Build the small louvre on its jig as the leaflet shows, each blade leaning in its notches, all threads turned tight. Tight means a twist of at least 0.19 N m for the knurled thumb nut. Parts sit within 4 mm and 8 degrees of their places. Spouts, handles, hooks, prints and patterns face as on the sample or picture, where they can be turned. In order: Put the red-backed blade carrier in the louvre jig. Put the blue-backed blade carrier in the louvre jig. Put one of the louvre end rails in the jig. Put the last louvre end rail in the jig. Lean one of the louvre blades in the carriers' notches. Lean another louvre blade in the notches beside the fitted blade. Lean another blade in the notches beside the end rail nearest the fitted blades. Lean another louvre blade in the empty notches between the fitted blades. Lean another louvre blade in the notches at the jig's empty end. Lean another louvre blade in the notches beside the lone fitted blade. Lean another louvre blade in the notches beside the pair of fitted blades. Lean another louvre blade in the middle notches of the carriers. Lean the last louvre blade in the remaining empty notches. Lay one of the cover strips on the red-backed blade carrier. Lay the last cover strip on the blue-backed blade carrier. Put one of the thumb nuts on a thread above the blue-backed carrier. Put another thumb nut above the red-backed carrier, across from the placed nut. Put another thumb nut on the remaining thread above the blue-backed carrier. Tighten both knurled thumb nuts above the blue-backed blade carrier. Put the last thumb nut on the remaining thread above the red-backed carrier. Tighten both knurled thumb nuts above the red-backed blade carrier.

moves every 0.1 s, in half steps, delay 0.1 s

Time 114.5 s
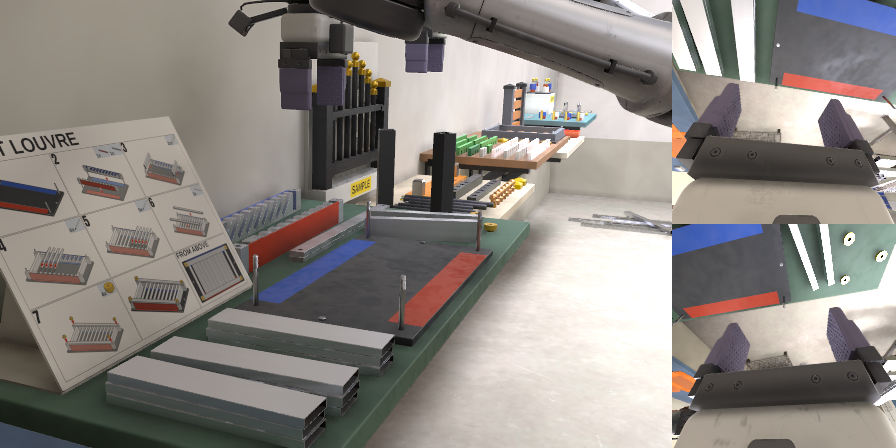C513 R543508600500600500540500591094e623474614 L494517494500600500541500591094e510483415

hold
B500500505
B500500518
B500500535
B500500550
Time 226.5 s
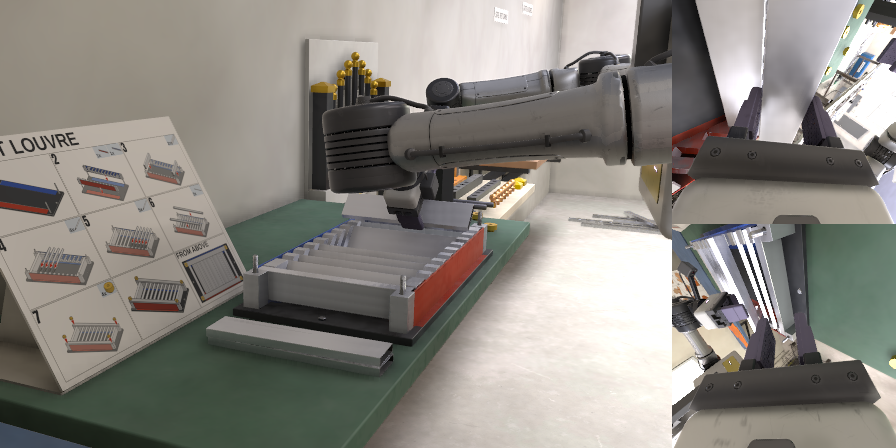C513 R547556618471571436529571565026e639511629 L539568570529571564529429565049e511526460

L490524478
L486534468502500501500
L482540464
L483538462
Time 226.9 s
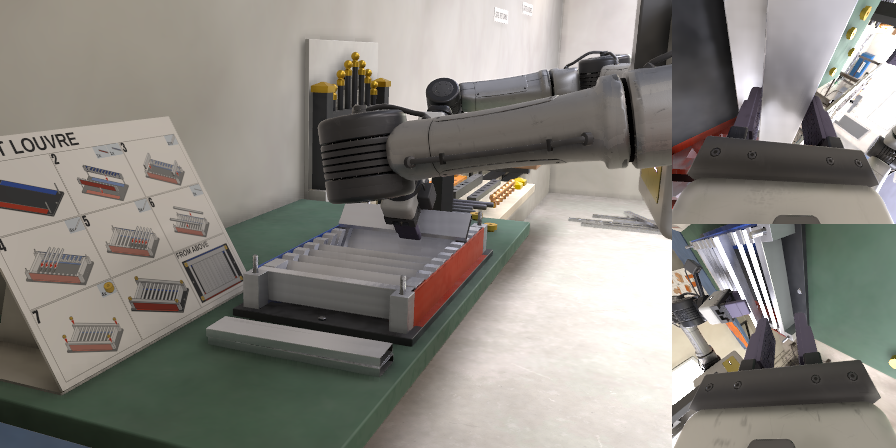C513 R547556618471571436529571565026e639511629 L537573565529571565529429564049e510529456

L485534467
L488526477e496508479
L492518486
L496510491500500500510
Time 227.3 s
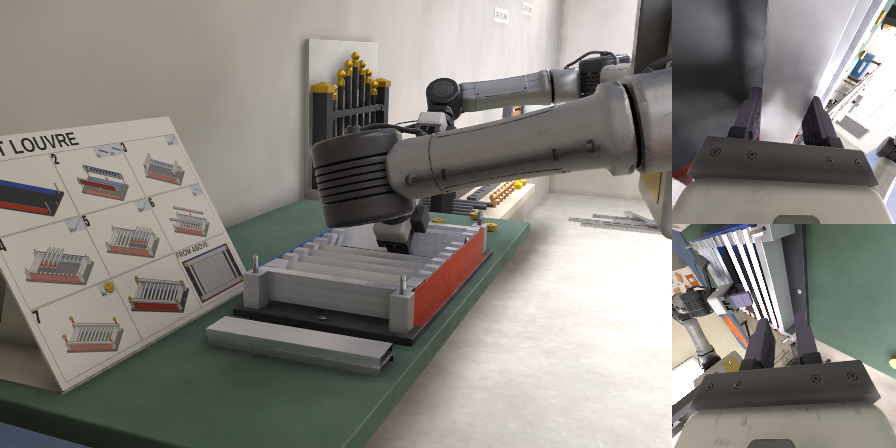C513 R547556618471571436529571565026e639511629 L534580558529570565529429564049e509533449

L499506495500500500506
hold
hold
hold
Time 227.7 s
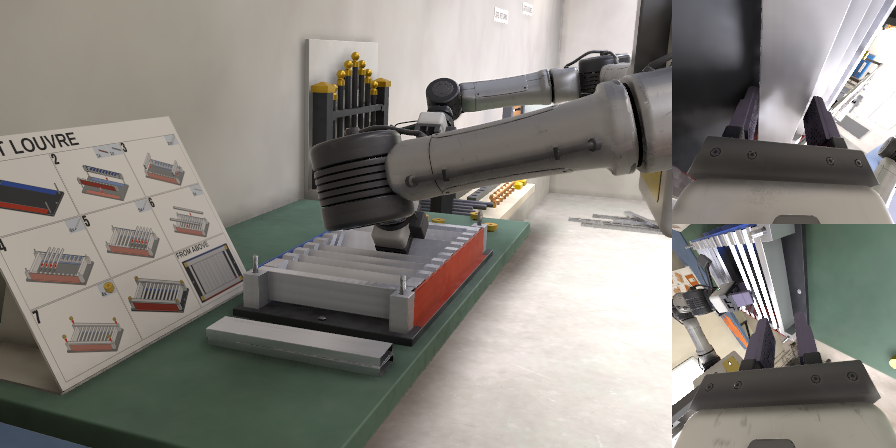C513 R547556618471571436529571565026e639511629 L534581557529570565529429564058e509533448

hold
hold
hold
hold
hold
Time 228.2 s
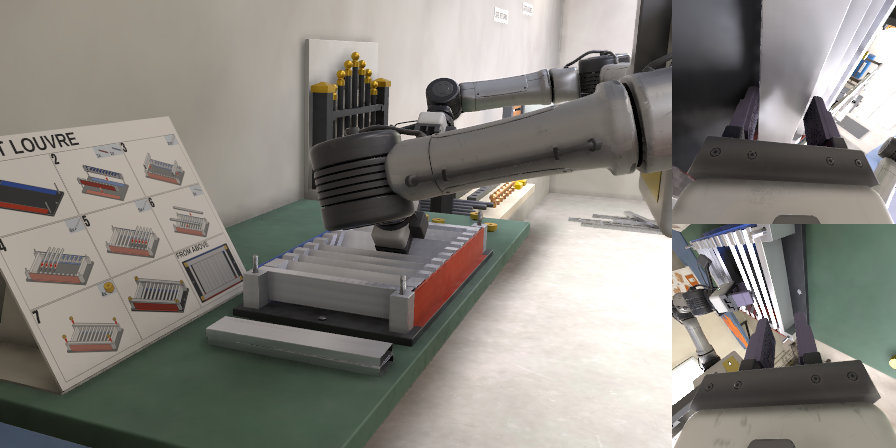C513 R547556618471571436529571565026e639511629 L534582557529571565529429564055e509533448

L499500502
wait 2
R492500486 L495488492
R484500465 L491474480499500502511
R469500435 L487448471495500501500
R459500410 L484430465491500504500
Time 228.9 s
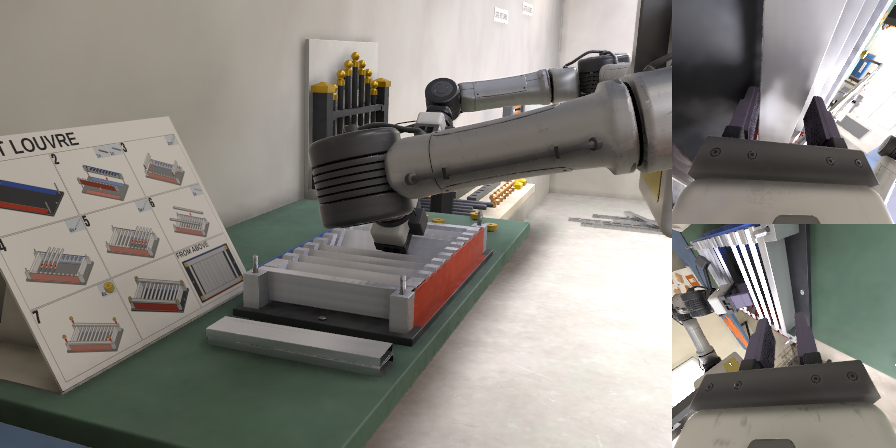C513 R545556615471571436529571565026e638511629 L533579555528571565529429564055e508532446

R453500399 L476438448484498507500e481434465
R453500397 L467460426480498509500e482436449
R452500394 L462484409478500510500e485448440
R452502394e438496498 L461500399475500511500
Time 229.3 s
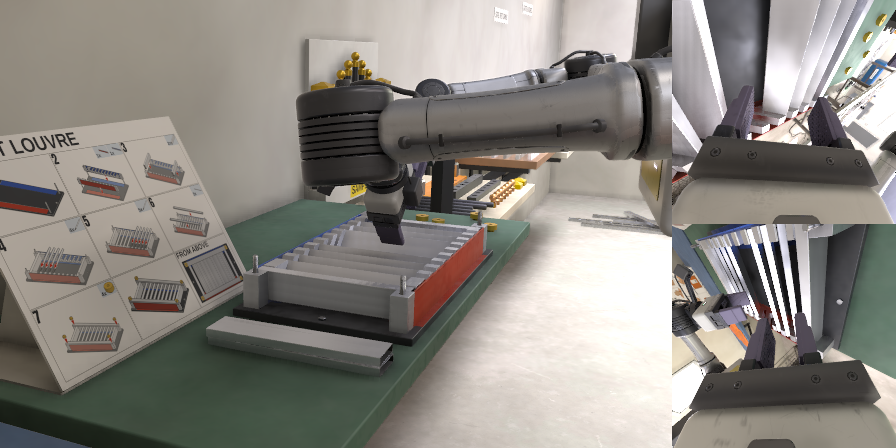C513 R536556595471571436529570565026e630511629 L528567544524578557532438572066e504519438

R454500398e435490496 L458506395475500511500
R460498408 L457510394476500509500
R469500432 L457510394476500509500
R480500455 L457508394475500511500
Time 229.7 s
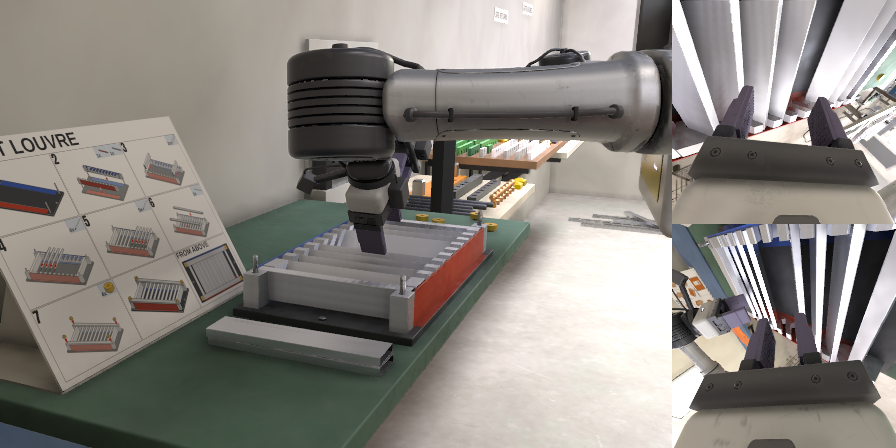C513 R527556573471571436529570565026e617510628 L519568523518589543535453581066e502512423

R492500479 L457508394475500511500e506468436
L455508396473498509500
L455508396475498511500
L457508394475500511500
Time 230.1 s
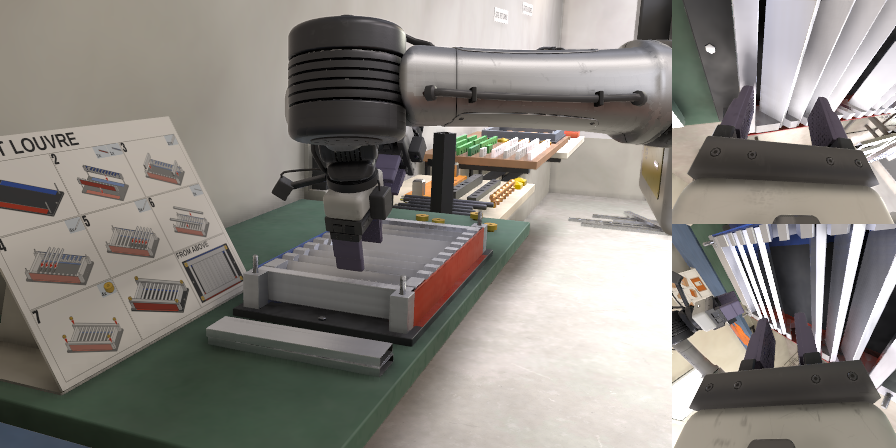C513 R524556567471571436529571565026e612509627 L510569500511596526538471588066e503506408

L457508394475500511500e515480444
L458512395475500511500e517480445
L460520403478500510500e517490449
L465530418481500507500e514500457
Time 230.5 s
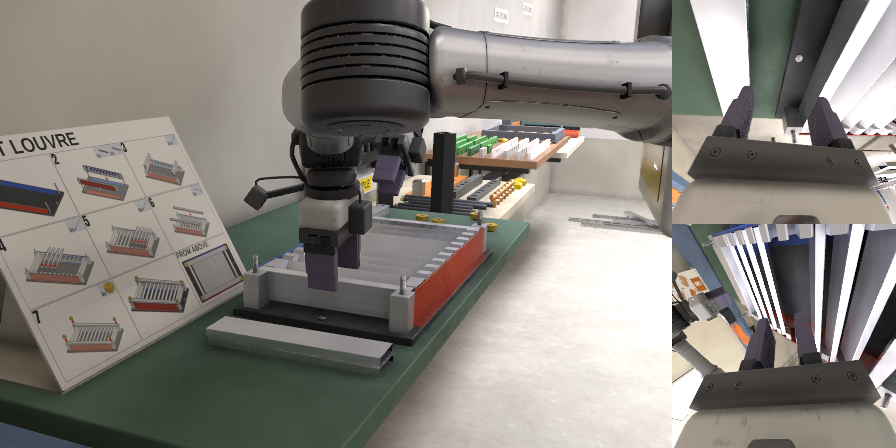C513 R524557567471571436529571565026e612510627 L501571478503600509539491592066e507502395

L478534447
L488530477
L497518493497500501500
hold
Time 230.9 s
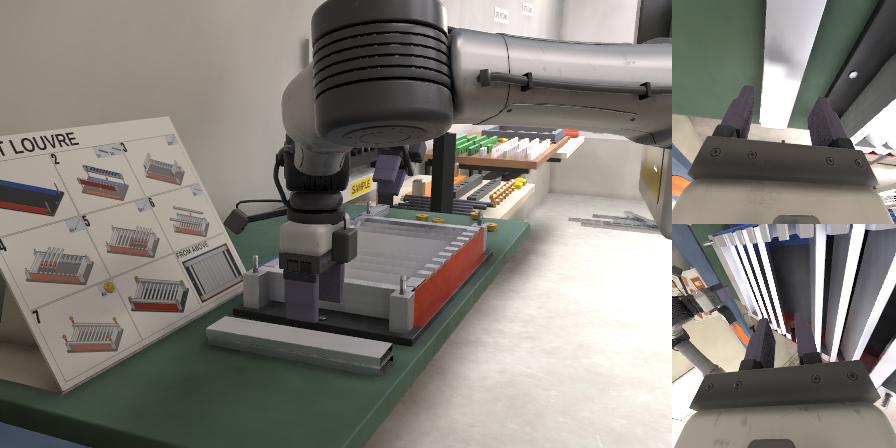C513 R524556567471571435529571565026e612510627 L496577465500600501539499592066e509504389

hold
hold
R500500500 L497512501500498500500
L496524500
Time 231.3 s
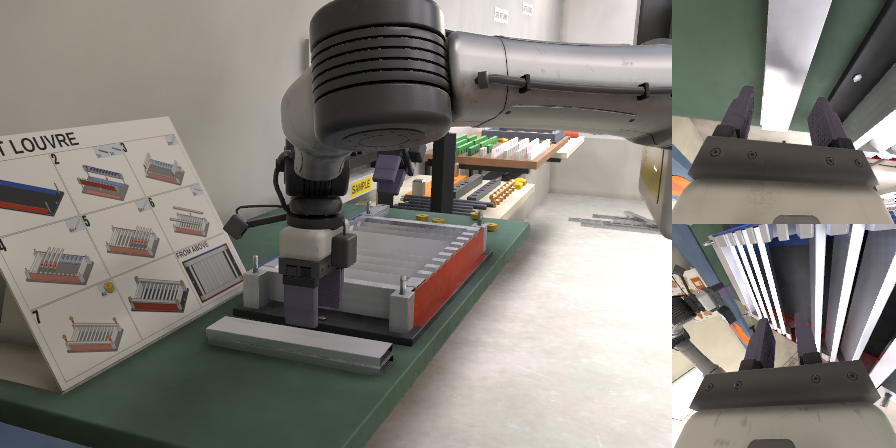C513 R524556567471571436529571565026e612510627 L496578465500600500539500592066e509504390

L497536501
L498542499500498500489
L498536499
L500522500
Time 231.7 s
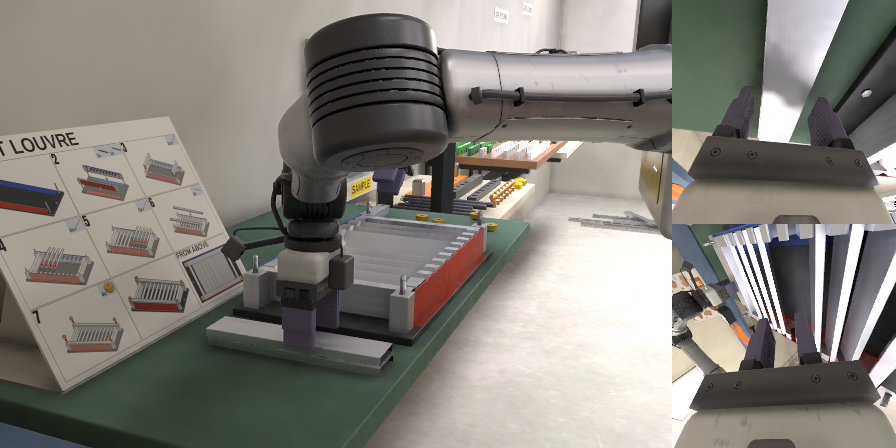C513 R524556567471571436529571565026e612510627 L495586465500600500537500593066e508508391

L500510500
hold
hold
L500500500500500500486
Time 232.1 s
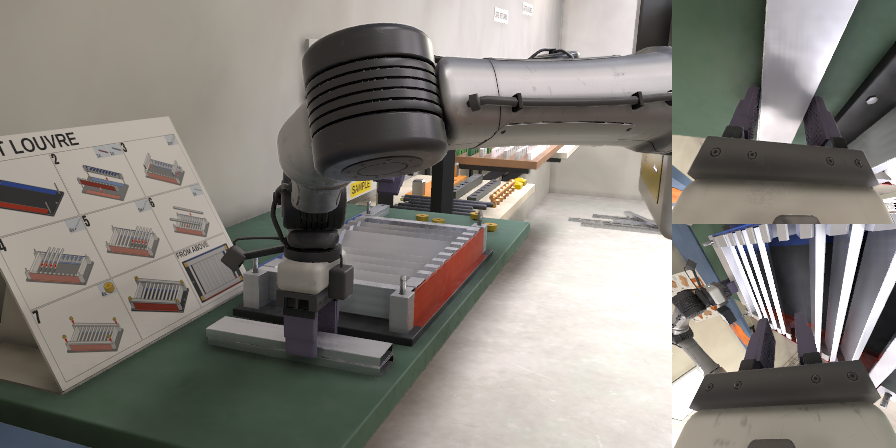C513 R524556567471571436529571565026e612510627 L495588465500600500537500593055e508510391

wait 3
L500500500500500500491
hold
hold
L500484500
